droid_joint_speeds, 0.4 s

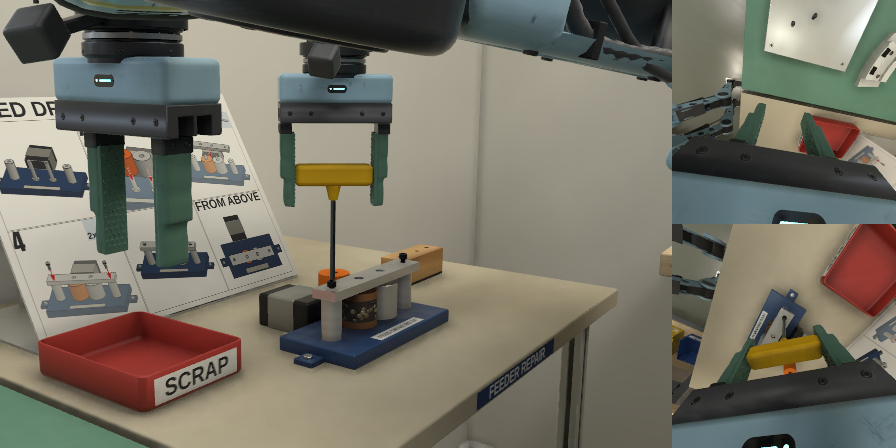R joints 125 -3 -93 74 102 -90 -53, 479 89 173, 0 0 -100, 77 64 0, 79. L joints 132 72 -98 111 -81 96 -55, 439 390 181, 1 0 -100, 100 -6 1, 50. Torso joints 434. Base. Camera 55 748 289, 53 -83 -19, -84 -54 0

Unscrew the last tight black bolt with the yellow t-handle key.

[0.07, -0.04, -0.09, -0.06, 0.10, 0.04, 2.04, 0.37, 0.00, 0.00, 0.00, 0.00, 0.00, 0.00, 0.00, 0.54, 0.000, 0.000, 0.000, 0.000]
